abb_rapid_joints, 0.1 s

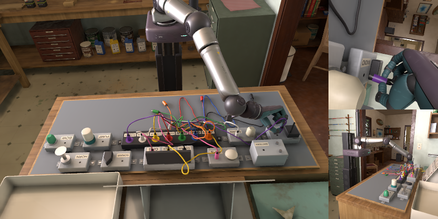R joints -22 88 0 33 -105 -62 2, 678 443 976, 51 63 -58, -76 64 3, 2, tips 17 34 107, 18 57 109, 6 45 63, -10 43 56, -22 42 50. Torso joints 863. Base. Camera 1318 31 1708, -73 -5 -68, 0 100 -6
MoveAbsJ [-22.0,88.4,0.0,32.8,-105.1,-61.5,1.5], vmax, fine, tool0;
g_MoveTo 2.5;
Set_thumb [17.0,33.9,106.6];
Set_index [18.3,57.5,108.9];
Set_middle [6.5,45.3,62.6];
Set_ring [-10.1,43.3,55.7];
Set_little [-22.0,42.3,50.3];
Set_torso [862.9];
Set_base [0.0,0.0,0.0];

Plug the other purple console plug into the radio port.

MoveAbsJ [-21.7,88.1,0.0,33.2,-105.1,-61.7,1.3], vmax, fine, tool0;
g_MoveTo 0.0;
Set_thumb [19.3,48.2,99.0];
Set_index [20.8,43.6,99.8];
Set_middle [6.5,44.6,62.5];
Set_ring [-10.2,43.5,55.6];
Set_little [-21.7,42.4,50.1];
